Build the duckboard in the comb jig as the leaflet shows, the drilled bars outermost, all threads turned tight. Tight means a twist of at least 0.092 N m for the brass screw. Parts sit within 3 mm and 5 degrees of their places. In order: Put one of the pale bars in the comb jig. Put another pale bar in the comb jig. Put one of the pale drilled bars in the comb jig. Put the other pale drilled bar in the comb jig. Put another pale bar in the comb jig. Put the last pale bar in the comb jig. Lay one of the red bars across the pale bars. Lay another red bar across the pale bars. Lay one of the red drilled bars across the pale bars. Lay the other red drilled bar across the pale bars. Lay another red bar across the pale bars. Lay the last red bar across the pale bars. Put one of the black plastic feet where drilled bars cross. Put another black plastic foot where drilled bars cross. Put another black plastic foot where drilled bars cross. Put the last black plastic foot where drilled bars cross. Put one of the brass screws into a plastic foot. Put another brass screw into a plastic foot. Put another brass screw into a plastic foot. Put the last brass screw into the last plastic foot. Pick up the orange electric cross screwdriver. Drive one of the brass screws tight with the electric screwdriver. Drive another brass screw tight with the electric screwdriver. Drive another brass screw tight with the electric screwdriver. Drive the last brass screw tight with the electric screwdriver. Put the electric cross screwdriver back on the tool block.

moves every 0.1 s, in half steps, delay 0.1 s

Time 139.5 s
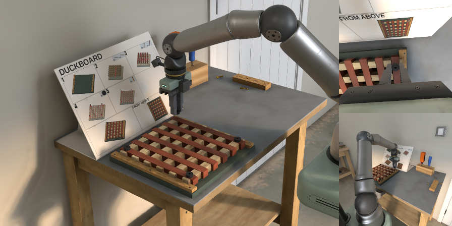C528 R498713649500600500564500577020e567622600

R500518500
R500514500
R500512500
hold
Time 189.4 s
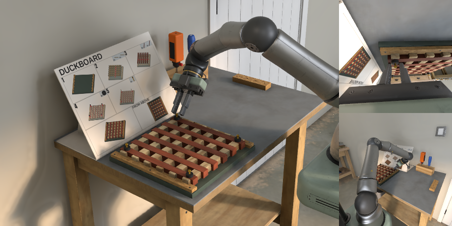C528 R499713649462570439584499446020e558633612

R500496500
R500488500e497490497
R500476500e497476497
R500464500e497464499
R500454500e502456499
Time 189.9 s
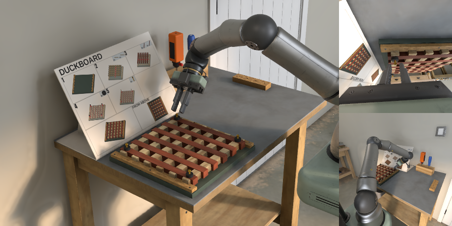C528 R499709649462570439584499446020e557628612

R500448500e504454498
R500454500e502456499
R500456500e502456499
R500458500e500458500
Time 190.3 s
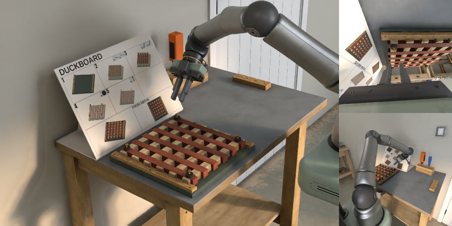C528 R498698649462570440584499446020e558618612

R500458500e500458500
R500458500e500458500
R500458500e500458500
R500458500e500458500
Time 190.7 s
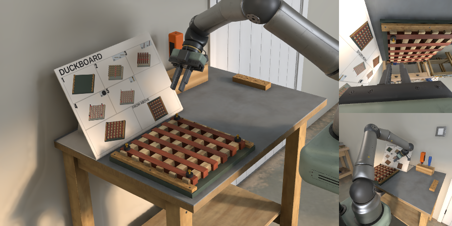C528 R499688649462570439584499446020e558608612

R500460500e500458500
R500460500e500458500
R500460500e500460500
R500466500e497464499
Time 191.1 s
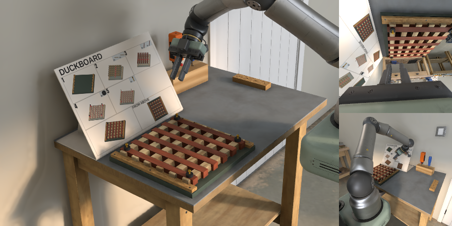C528 R499679649462570439584499446020e558599612

R500478500e496472500
R500492500
hold
hold
